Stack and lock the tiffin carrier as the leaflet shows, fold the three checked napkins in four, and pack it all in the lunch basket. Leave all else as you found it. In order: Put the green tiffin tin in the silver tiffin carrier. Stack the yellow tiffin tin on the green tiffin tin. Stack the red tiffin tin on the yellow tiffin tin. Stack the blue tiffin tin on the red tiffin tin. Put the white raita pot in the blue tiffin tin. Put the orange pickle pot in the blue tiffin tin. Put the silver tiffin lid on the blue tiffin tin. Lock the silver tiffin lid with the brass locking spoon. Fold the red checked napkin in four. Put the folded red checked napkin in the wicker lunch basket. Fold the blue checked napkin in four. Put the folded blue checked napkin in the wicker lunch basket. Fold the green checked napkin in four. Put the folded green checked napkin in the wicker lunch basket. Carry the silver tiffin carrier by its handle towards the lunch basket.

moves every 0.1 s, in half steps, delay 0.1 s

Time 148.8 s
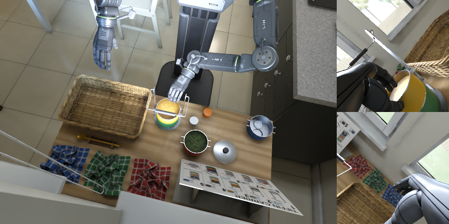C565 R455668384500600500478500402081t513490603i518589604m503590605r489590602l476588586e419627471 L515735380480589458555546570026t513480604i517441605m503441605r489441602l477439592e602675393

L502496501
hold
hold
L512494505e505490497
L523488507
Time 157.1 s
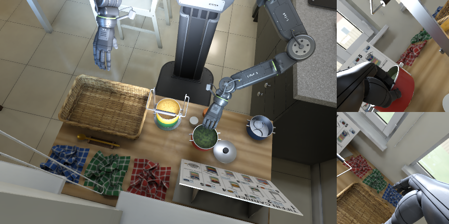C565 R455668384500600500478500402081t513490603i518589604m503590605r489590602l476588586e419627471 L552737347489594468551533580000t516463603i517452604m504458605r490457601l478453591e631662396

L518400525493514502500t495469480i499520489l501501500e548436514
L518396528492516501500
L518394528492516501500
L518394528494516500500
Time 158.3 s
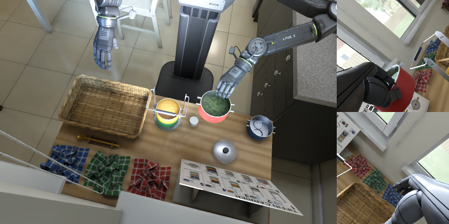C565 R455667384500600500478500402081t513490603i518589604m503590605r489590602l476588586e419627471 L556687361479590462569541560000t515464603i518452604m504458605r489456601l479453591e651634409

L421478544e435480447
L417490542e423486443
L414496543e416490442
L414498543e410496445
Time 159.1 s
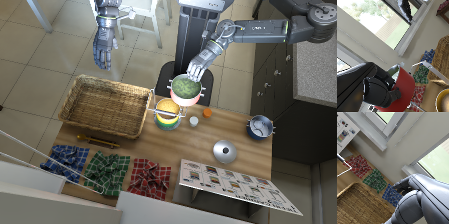C565 R455667384500600500478500402081t513490603i518589604m503590605r489590602l476588586e419627471 L528682375479590462570541558000t515464603i518452604m504458605r489456601l479453591e625629392

L440518531e423518477
L461526522e448524485
L480530512e472526490
L494534508e481530495
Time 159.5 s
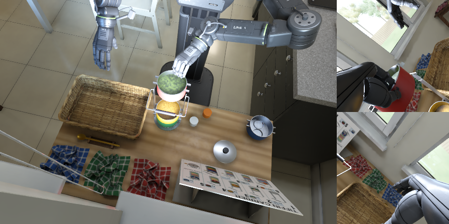C565 R455668384500600500478500402081t513490603i518589604m503590605r489590602l476588586e419627471 L516686380479590462570541558000t515464603i518452604m504458605r489456601l479453591e611631387

L500536503e490532497
L503536503e491528498
L503530503
L503522503
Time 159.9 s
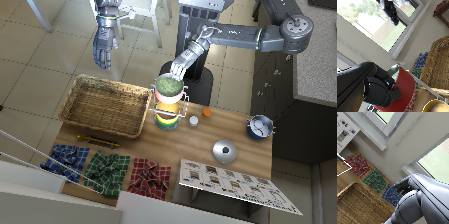C565 R455668384500600500478500402081t513490603i518589604m503590605r489590602l476588586e419627471 L515692381479590462570541558000t515464603i518452604m504458605r489456601l479453591e608636386

L503512503
L503504503499500502500
Lt495469480m501513492r501502500l501502499
hold
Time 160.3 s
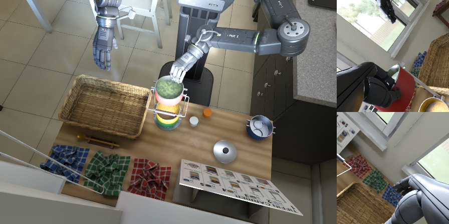C565 R455668384500600500478500402081t513490603i518589604m503590605r489590602l476588586e419627471 L515696381479590462570541558000t515464603i518452604m504458605r489456601l479453591e608639386

hold
L503500500500498503500
L503502497503494503500
L503502497505492504500
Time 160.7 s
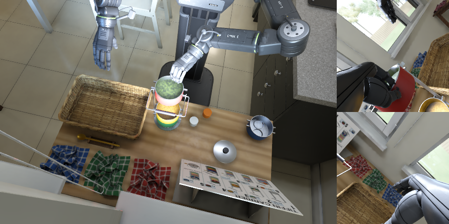C565 R455668384500600500478500402081t513490603i518589604m503590605r489590602l476588586e419627471 L515696381478590463570541559000t515464603i518452604m503458605r490456602l479453591e608639386

L503502497506492502500
L503504500
L502508501
L503514503
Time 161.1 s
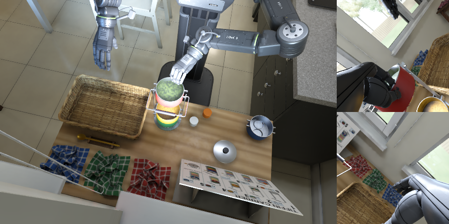C565 R455668384500600500478500402081t513490603i518589604m503590605r489590602l476588586e419627471 L515697380479591465567540563000t515464603i518452604m503458605r490456602l479453591e607640386

L503520503
L503522503
Re500498497 L503524503e493516499
L503524503e494516500
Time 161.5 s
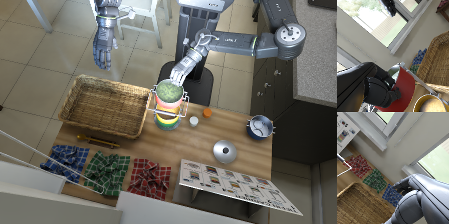C565 R455668384500600500478500402081t513490603i518589604m503590605r489590602l476588586e419627471 L515701380479591465567539563000t515464603i518452604m503458605r490456602l479453591e607643386

L502522501e494516500
L503524503e494516500
L502522501
L503518503
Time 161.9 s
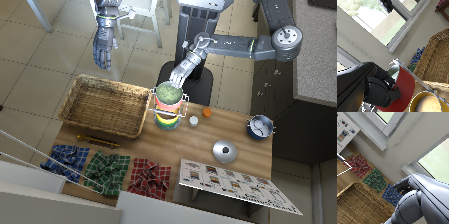C565 R455668384500600500478500402081t513490603i518589604m503590605r489590602l476588586e419627471 L515706380479591465567540563000t515464603i518452604m503458605r490456602l479453591e606646385

L503512503
L503506503
hold
hold
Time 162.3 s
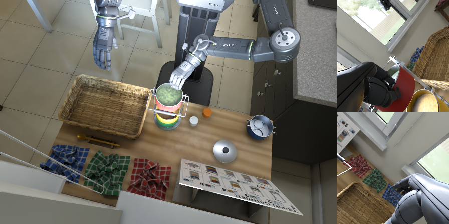C565 R455668384500600500478500402081t513490603i518589604m503590605r489590602l476588586e419627471 L515708380479591465567540563000t515464603i518452604m503458605r490456602l479453591e606648386

hold
L503508503
L503522503
L503542503
L502554501e492536504
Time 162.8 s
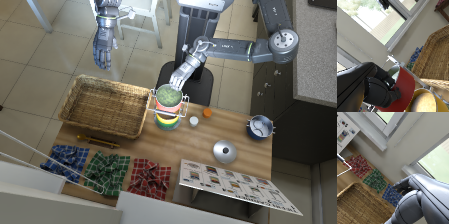C565 R455668384500600500478500402081t513490603i518589604m503590605r489590602l476588586e419627471 L515711380479591465567540563000t515464603i518452604m503458605r490456602l479453591e606649386

L502562501i498521488l500501499e489544507
L503562503e489540507
L503554503
L503540503
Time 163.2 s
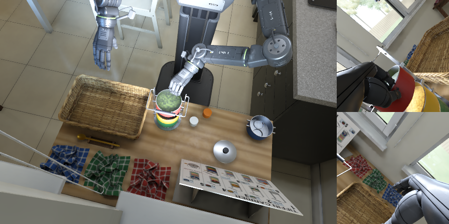C565 R455668384500600500478500402081t513490603i518589604m503590605r489590602l476588586e419627471 L515722380479591465567540563000t515464603i518452604m503458605r490456602l479453590e604656387

L503528503
L503520503
L503514503
L503512503
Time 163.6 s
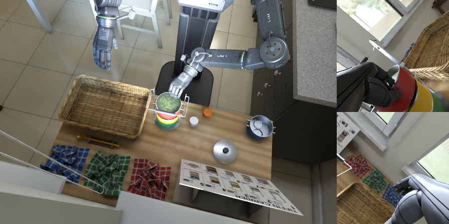C565 R455668384500600500478500402081t513490603i518589604m503590605r489590602l476588586e419627471 L515727380479591465567540563000t515464603i518452604m503458605r490456602l479453590e603661387

L502510501
L502506501
hold
hold
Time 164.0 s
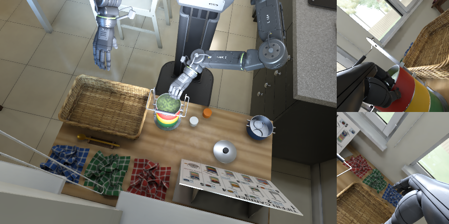C565 R455668384500600500478500402081t513490603i518589604m503590605r489590602l476588586e419627471 L515729380479591465567540563000t515463603i518452604m503458605r490456602l479453590e603662388

L502502501t498477487i499517491m501510494l499500500
Lt498491497i500506498m500503499r500501500l499500500
Lt500501500i500499500m499500500r500499500l500499500
Lt499501500i501499500m499499500r500498500
Lt499502500i500499500m500498500r500498500l500498500
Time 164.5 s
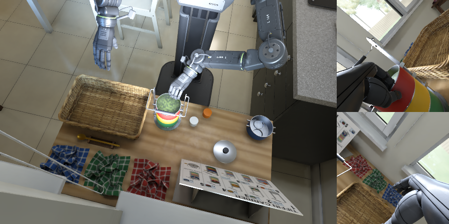C565 R455667384500600500478500402081t513490603i518589604m503590605r489590602l476588586e419627471 L515729380479591465567540563000t516465604i517451605m503457606r490456603l478453590e603663388

Lt499502500i500498500m500498500r500497500l500497500
Lt499506500i500494500m500492500r500493500l500494501
Lt498514500i500486500m500485499r500491499l499490501
Li500489500m500485499r500492500l499490501
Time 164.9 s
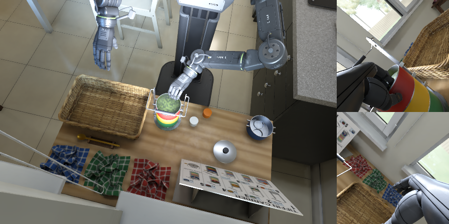C565 R455668384500600500478500402081t513490603i518589604m503590605r489590602l476588586e419627471 L515730380479591465567540563008t515469604i518446605m503452606r490450602l478447591e603663388

Lt498508501i500495501m500492500r500492500l499494500
Li500501500l499498500
Li500503500m500501500
L504496501i500503500r499499500
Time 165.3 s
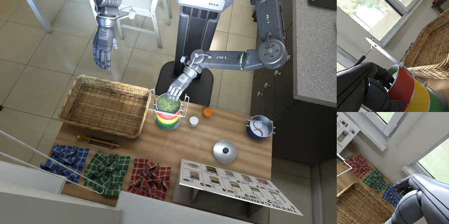C565 R455668384500600500478500402081t513490603i518589604m503590605r489590602l476588586e419627471 L515730380479591465567540563028t513480605i518439605m503441605r490441602l477440591e603663388

L504482501
L503468503l500499500e502478494
L502458501e502468491
L502456501
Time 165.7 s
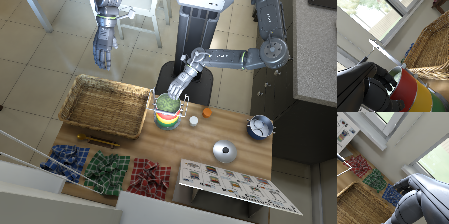C565 R455668384500600500478500402081t513490603i518589604m503590605r489590602l476588586e419627471 L515726380479591464567540563026t513480605i518441605m503441605r489441602l477439591e604661388

L502468501
hold
hold
hold
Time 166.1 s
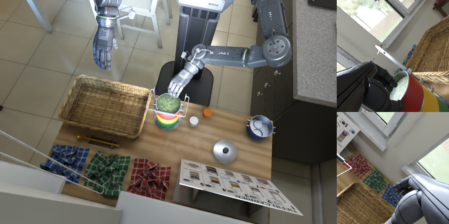C565 R455668384500600500478500402081t513490603i518589604m503590605r489590602l476588586e419627471 L515722380479591465567540563026t513480605i518441605m503441605r489441602l477439591e604657387

hold
L512494505
L523488509
L544482513
L562482516e557482507
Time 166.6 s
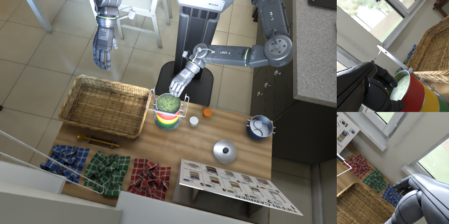C565 R455668384500600500478500402081t513490603i518589604m503590605r489590602l476588586e419627471 L517721381479591464567540563026t513480605i518441605m503441605r489441602l477439591e606657387

L589490507e584482516
L609502498e605486528
L621510490e630500547
L625514485e640510566
